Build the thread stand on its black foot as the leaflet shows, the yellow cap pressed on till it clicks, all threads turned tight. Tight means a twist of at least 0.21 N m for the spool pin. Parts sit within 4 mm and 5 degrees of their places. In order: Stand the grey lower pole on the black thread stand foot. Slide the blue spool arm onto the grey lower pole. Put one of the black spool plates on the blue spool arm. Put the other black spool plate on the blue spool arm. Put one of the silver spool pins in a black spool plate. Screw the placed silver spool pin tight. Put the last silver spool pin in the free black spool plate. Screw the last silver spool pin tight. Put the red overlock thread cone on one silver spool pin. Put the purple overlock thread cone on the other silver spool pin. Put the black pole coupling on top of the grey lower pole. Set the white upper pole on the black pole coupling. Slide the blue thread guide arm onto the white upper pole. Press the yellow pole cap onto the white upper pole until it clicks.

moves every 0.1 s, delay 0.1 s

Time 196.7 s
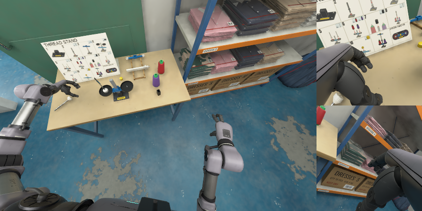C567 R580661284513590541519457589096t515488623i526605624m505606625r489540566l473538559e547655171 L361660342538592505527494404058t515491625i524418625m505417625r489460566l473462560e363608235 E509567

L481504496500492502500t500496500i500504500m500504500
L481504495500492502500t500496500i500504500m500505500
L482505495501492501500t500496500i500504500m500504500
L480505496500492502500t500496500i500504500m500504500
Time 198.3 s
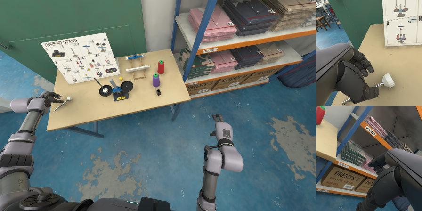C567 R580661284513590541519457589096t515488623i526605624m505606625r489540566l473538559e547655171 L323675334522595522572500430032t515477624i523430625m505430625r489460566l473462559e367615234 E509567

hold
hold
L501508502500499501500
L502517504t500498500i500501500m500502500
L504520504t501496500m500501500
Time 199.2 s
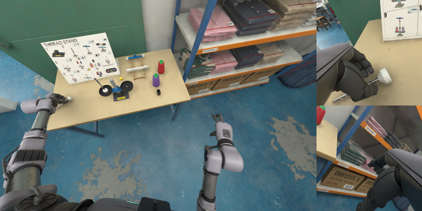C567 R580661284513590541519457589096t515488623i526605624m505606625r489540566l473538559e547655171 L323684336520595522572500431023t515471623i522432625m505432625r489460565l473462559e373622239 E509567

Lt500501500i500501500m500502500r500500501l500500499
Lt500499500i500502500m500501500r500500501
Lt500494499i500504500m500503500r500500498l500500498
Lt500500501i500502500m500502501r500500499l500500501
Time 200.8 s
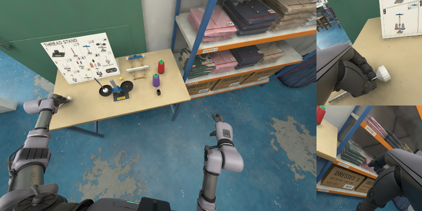C567 R580661284513590541519457589096t515488623i526605624m505606625r489540566l473538559e547655171 L324686336520596521572500431003t515463624i521444625m505445625r489460564l473462558e374623240 E509567

Lr500500497l500500498
Lr500500497l500500498
hold
L500498500r500499497l500499498
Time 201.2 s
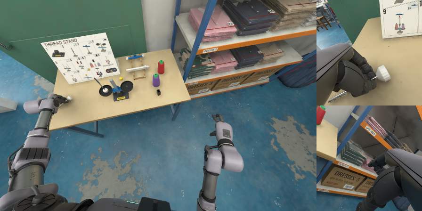C567 R580661284513590541519457589096t515488623i526605624m505606625r489540566l473538559e547655171 L324686336520596521572500431003t515462624i521444625m505445625r489460560l473462555e374623240 E509567

L501488500
L503477502500502501500r500499498l500499498
L510474507501506504500
L518476512501509506500i499509496m500507497r500499499l500499498
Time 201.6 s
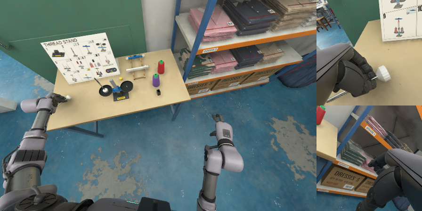C567 R580661284513590541519457589096t515488623i526605624m505606625r489540566l473538559e547655171 L324681336520596521572501430003t515462624i521444625m505445625r488459557l473461553e371620238 E509567

L524479515500512507500
L527479517500514509500
L526482516500514509500
L525483514500513509500
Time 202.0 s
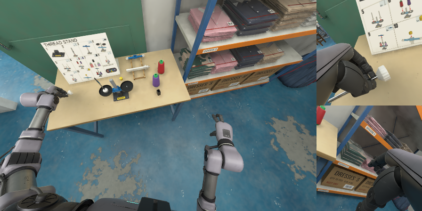C567 R580661284513590541519457589096t515488623i526605624m505606625r489540566l473538559e547655171 L334671343512597519558509419003t515462624i521444625m505445625r488458556l472460551e370619236 E509567

L524483514500513509500
L523484513500514509500
L524484512501514509500
L524483512501514509500
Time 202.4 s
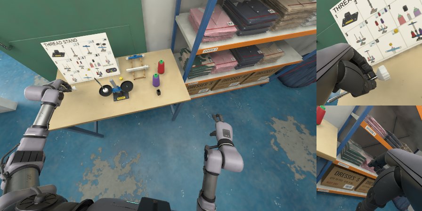C567 R580661284513590541519457589096t515488623i526605624m505606625r489540566l473538559e547655171 L344664349501598517538516409003t515462624i521444625m505445625r488458556l472460551e372621238 E509567

L525483511500514509500
L526483510500515510500
L524484509501514509500
L523484508501513509500
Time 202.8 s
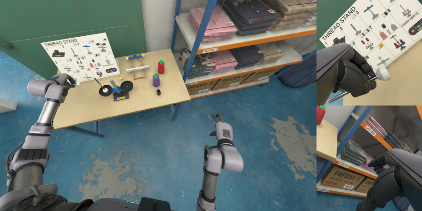C567 R580661284513590541519457589096t515488623i526605624m505606625r489540566l473538559e547655171 L355656354490598519514520403003t515462624i521444625m505445625r488458556l472460551e374622240 E509567

L523484507501513509500
L525484508502513509500
L526484507502513509500
L528482506502514509500
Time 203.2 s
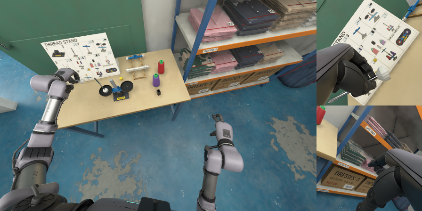C567 R580661284513590541519457589096t515488623i526605624m505606625r489540566l473538559e547655171 L365649357481595524492523403003t515462624i521444625m505445625r488458556l472460551e376624242 E509567

L527482506503514509500
L527483506503513509500
L528484505503513509500
L528484504503512509500
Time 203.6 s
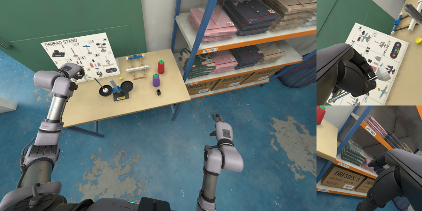C567 R580661284513590541519457589096t515488623i526605624m505606625r489540566l473538559e547655171 L377641360473590533468524408003t515462624i521444625m505445625r488458556l472460551e380627245 E509567

L527485503503512508500
L528485503504512508500
L528486502504511508500
L530486502504511509500
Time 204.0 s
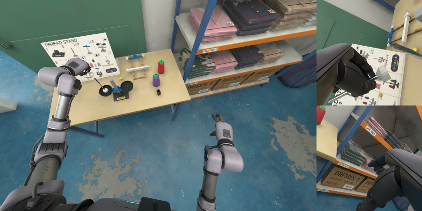C567 R580661284513590541519457589096t515488623i526605624m505606625r489540566l473538559e547655171 L389634362468584543449523417003t515462624i521444625m505445625r488458556l472460551e385630248 E509567

L531487502505512509500
L531488501506512508500
L531489500506512509500
L531491500507511509500
